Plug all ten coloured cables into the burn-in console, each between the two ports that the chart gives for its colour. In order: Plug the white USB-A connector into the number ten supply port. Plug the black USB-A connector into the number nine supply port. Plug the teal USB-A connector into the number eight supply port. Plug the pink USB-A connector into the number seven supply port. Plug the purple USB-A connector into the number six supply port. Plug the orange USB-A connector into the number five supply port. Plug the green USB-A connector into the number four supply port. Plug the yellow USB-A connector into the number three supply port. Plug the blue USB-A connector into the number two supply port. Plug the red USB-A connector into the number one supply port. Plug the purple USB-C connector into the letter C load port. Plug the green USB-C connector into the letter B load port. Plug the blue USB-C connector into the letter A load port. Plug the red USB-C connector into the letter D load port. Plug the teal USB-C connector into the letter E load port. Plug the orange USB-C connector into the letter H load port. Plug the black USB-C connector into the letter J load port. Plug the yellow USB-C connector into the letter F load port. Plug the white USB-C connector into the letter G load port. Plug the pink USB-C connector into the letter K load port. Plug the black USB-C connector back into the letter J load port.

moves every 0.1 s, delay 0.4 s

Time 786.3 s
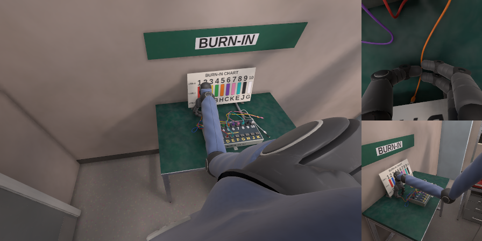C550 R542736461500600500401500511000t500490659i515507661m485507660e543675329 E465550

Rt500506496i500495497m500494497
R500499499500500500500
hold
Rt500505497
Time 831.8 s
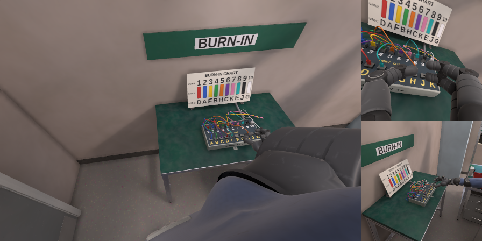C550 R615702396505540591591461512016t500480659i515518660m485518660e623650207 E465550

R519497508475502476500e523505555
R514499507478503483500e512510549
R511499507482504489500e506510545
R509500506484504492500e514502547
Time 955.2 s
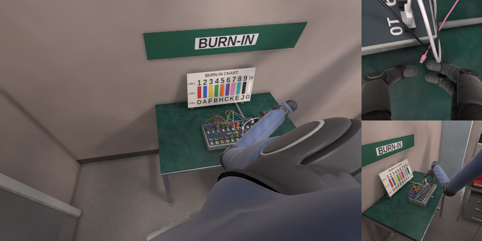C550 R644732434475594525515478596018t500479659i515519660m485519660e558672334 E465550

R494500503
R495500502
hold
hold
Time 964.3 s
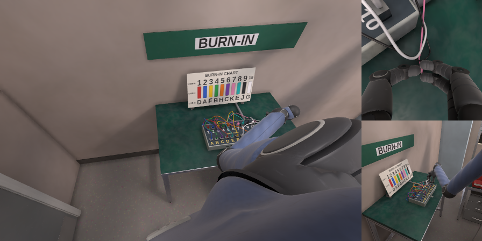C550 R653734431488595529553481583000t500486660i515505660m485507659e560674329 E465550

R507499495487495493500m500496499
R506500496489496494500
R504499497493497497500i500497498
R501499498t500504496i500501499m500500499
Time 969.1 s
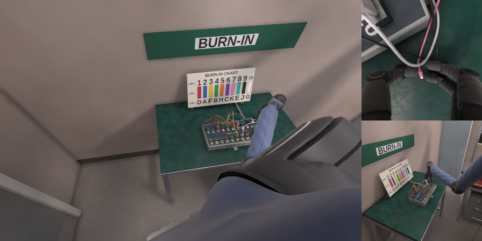C550 R650736432500600500536500593012t500482658i515517660m485517660e580674321 E465550

R500499498i500495500
Ri500496500
Ri500496501
R499499499i500496501
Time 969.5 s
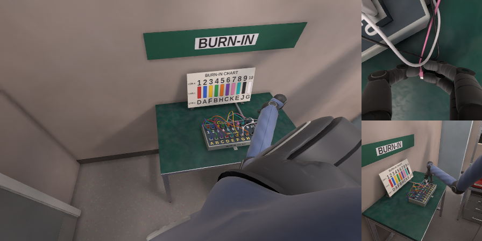C550 R650736432500600500536500593006t500484658i515512660m485514660e580674321 E465550

Ri500496501
Rt500502500i500500499m500499500
Rt500504499i500500499m500498500
Rt500506498i500498498m500496499
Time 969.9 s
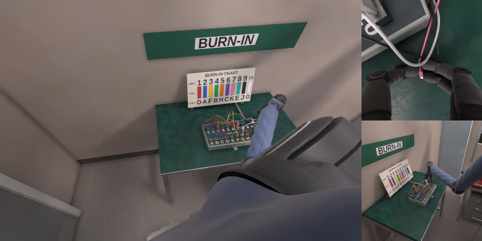C550 R650736432500600500536500593006t500482658i515507660m485515659e580674321 E465550

Rt500504498i500499499m500497499
Rt500502500i500499500m500498500
Ri500499500
Rt500501500
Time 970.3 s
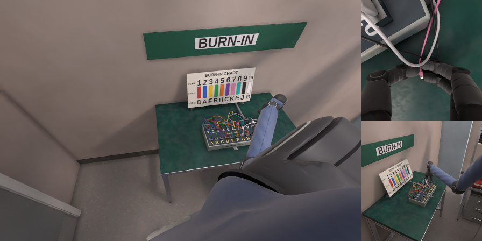C550 R650736432500600500536500593002t500485657i515505659m485514659e580674321 E465550

hold
Rt500502500m500498500
hold
hold
R501498498i500498500m500497499
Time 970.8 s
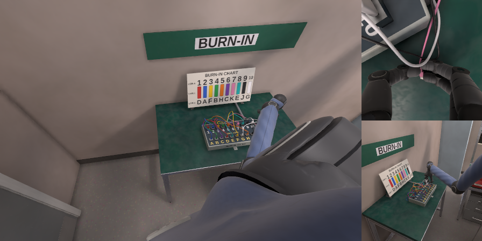C550 R650736432500600500536500593001t500486657i515505659m485514660e580674321 E465550

R501496498
R503496498
R505497497t500503499i500498499m500497499
R506495496i500498499m500497499
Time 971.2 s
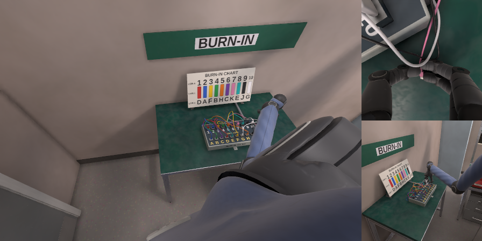C550 R650736432500600500536500593000t500487658i515505659m485514660e580674321 E465550

R505494496
R504495498
Ri500498499
R500498499
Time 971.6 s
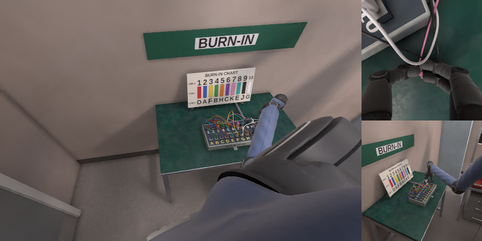C550 R651735431500600500536500593000t500487658i515504659m485512659e581674321 E465550

hold
hold
hold
R503498496500504500500
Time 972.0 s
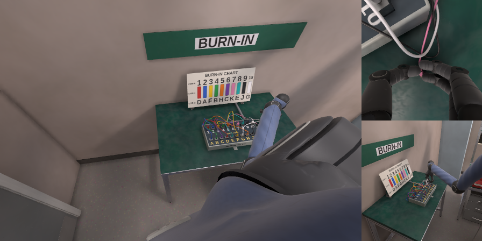C550 R653734431500600500536500593000t500487659i515503659m485512659e581674321 E465550

R507498494500508499500
R509498493500510499500
R509498493500511500500
R508498493500511500500
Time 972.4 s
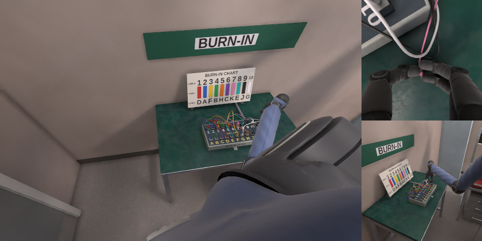C550 R653734430500600500538500592000t500487659i515503659m485512659e582674321 E465550

R509499493500511500500
R511500491500514500500
R513500490500516500500
R511500491500513499500t500504498i500498499
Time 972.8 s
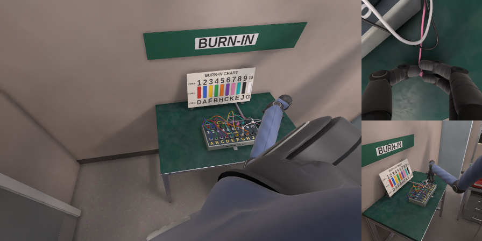C550 R657734428500600500552500585000t500487659i515503659m485512659e583673320 E465550

R508499494500509499500m500497499
R504499496500505500500t500501498i500503500m500500499
R501499498t500495500i500511501m500505501
Rt500491500i500517501m500509501
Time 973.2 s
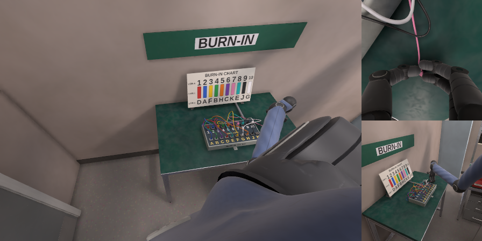C550 R662735424500600500569500573000t500487659i515503659m485512659e585673320 E465550

Rt500491501i500515501m500509501
Rt500495500
Rm500502500
hold
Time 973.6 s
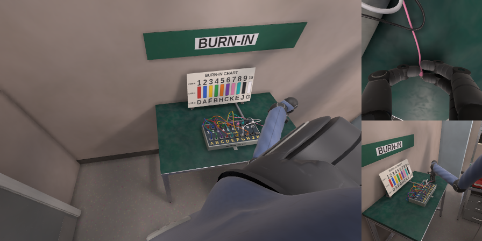C550 R663735424500600500572500570009t500483659i515512660m485516660e586673320 E465550

hold
hold
R498497499500496500500t500502500
R497495499500492500500t500503499i500498499m500499499
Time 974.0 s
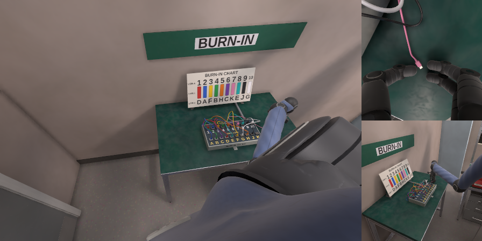C550 R663735424500600500572500570021t500478659i515521660m485521660e586673320 E465550

R497495499501490500500t500502500i500498500m500498500
R497496499501489500500t500502499i500498499
R497497499500488499500t500503499i500497499m500497499
R497497499500488499500t500499500i500499500m500499500
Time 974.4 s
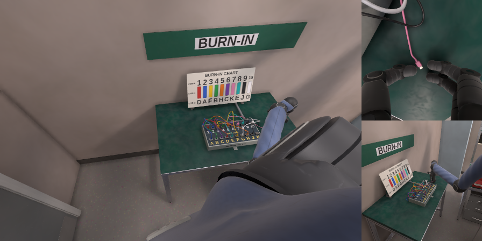C550 R662734424500600500568500574019t500479658i515521660m485521660e586673319 E465550

R497497499501488500500
R497498499501488500500t500498501i500501501
R496498499501488500500
R497497499500488500500
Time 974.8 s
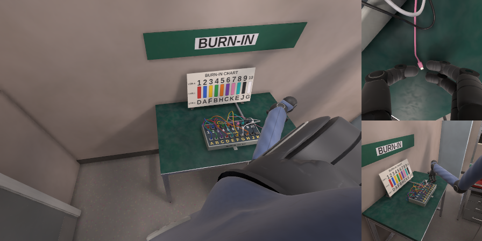C550 R661734424501600500554499584015t500481658i515518659m485518659e585674318 E465550

R497497499500488500500
R497498499501488500500
R497498499501488500500
R497498499501489500500
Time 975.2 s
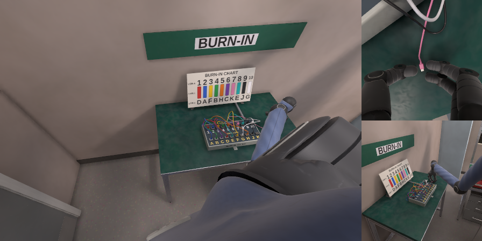C550 R660733424501600501538499593017t500479658i515519660m485519660e583675317 E465550

R497499499500489500500
R496500499500489500500
R497499500501489500500
R496499499501490500500
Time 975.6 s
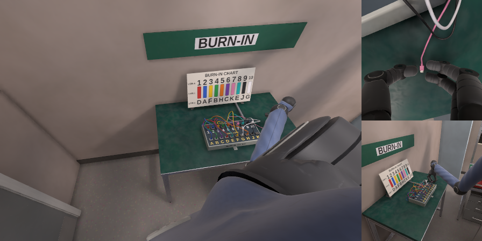C550 R659733424501600502521498598017t500479658i515519660m485519660e581676317 E465550

R496500499500493500500
R496501499
R498500500
hold
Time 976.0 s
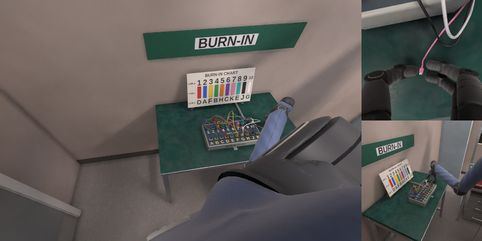C550 R657734425501600503504497600017t500479658i515519660m485519660e580676316 E465550

hold
hold
R500499498
R500501498
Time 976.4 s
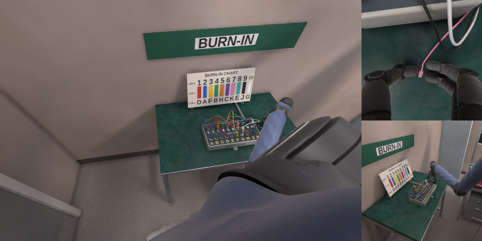C550 R656735425500600502502498600017t500479658i515519660m485519660e580676316 E465550

R499503499
R499503499
R500501499
R500498499
hold
Rt500500501
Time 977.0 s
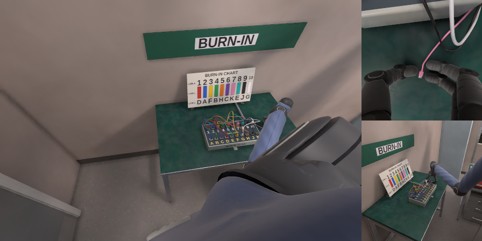C550 R656736425500600502502498600017t500480658i515519660m485519660e579676316 E465550

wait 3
R500499499
hold
R501499499t500505500i500495500m500496500
hold
Ri500495500m500495500
Rt500503500i500495500m500495500
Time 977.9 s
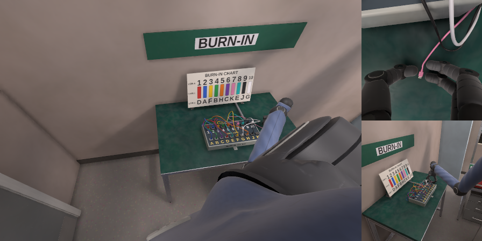C550 R657736425500600502502498600017t500480659i515519660m485519660e580676317 E465550

Rt500503500i500495500m500495500
Rt500503500i500495500m500495500
Rt500498500i500495500m500501500
R500500499i500494500m500501500
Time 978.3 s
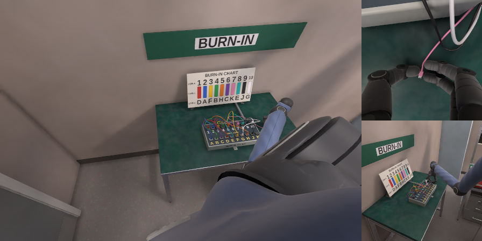C550 R657736425500600502502498600006t500485658i515514660m485514660e580676317 E465550

Ri500494500
Ri500494499
R499499498t500502499i500499499m500498499
Rt500504499i500499499m500497499
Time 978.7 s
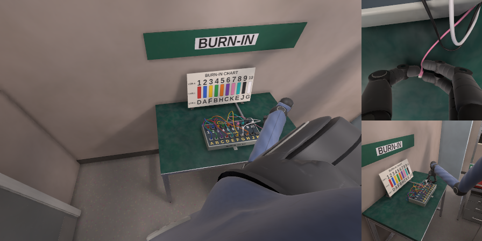C550 R657736425500600502502498600004t500484658i515509661m485513660e580676317 E465550

Ri500500499
R500499499i500499499
Rt500503499m500497499
hold
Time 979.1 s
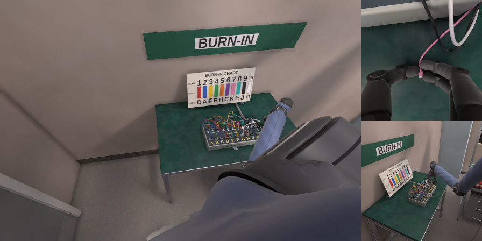C550 R657736425500600502502498600002t500484658i515505660m485513660e580676317 E465550

hold
R500497499t500503499
R500495499
R500494499
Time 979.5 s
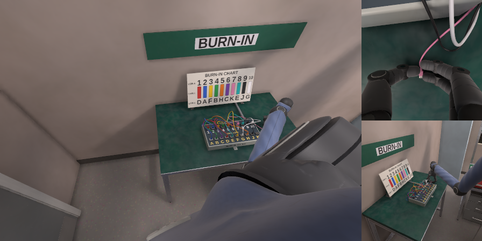C550 R657736425500600502502498600001t500485658i515506660m485512660e580676317 E465550

R500493499t500503499i500498499m500497499
R500491499m500496499
R500490499t500504498i500497498m500496498
R499493498
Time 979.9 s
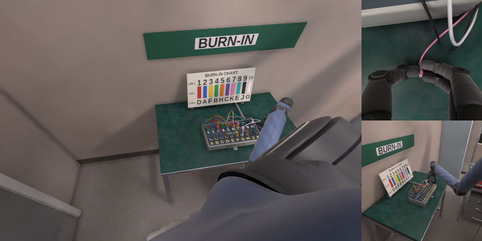C550 R657735425500600502502498600001t500486658i515506660m485512660e580676317 E465550

Rt500505498m500496498
R500498499
Ri500497499m500495498
R500498499t500505497
